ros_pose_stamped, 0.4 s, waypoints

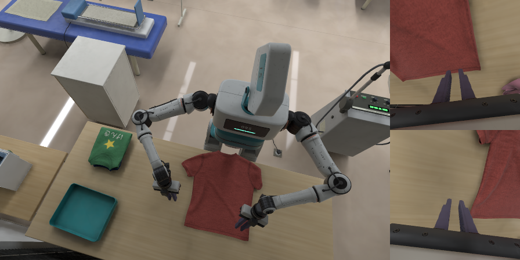R 488 -276 857, 19 21 -96, -6 98 20, 20. L 538 101 850, 36 -23 -90, 16 97 -19, 20. Base. Camera 680 -133 2100, -45 -9 -89, -25 97 2
right_pose: {position: {x: 0.4875, y: -0.2760, z: 0.8574}, orientation: {x: -0.020, y: 0.990, z: 0.103, w: 0.099}}
right_gripper: {position: 0.0200}
left_pose: {position: {x: 0.5382, y: 0.1010, z: 0.8497}, orientation: {x: 0.059, y: 0.974, z: -0.109, w: 0.191}}
left_gripper: {position: 0.0198}
base: {forward: 0.0000, left: 0.0000, turn_left: 0.000}

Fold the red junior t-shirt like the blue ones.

right_pose: {position: {x: 0.4240, y: -0.2765, z: 0.8645}, orientation: {x: -0.102, y: 0.990, z: 0.086, w: 0.053}}
right_gripper: {position: 0.0270}
left_pose: {position: {x: 0.5481, y: 0.0360, z: 0.8642}, orientation: {x: 0.098, y: 0.963, z: -0.082, w: 0.238}}
left_gripper: {position: 0.0267}
base: {forward: -0.0001, left: 0.0000, turn_left: 0.000}
